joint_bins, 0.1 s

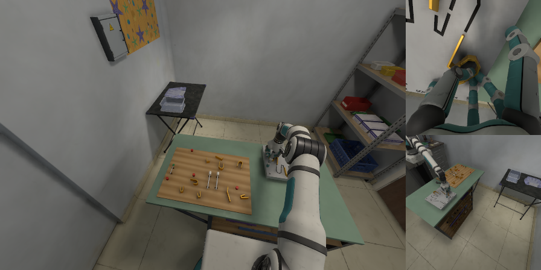R joints 12 68 54 1 58 -68, 747 -135 883, -2 2 -100, 56 83 1, 1, tips 0 -7 145, 89 -29 145, 6 7 147, -6 8 147, -89 -29 145. Torso joints 763. Base. Head 11 44. Camera 25 202 1713, 70 14 -70, 20 -98 0

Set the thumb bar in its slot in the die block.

128 128 128 128 128 128 11 127 129 128 128 128 128 128 128 128 128 129 129 128 128 128 128 128 128 128 128 128
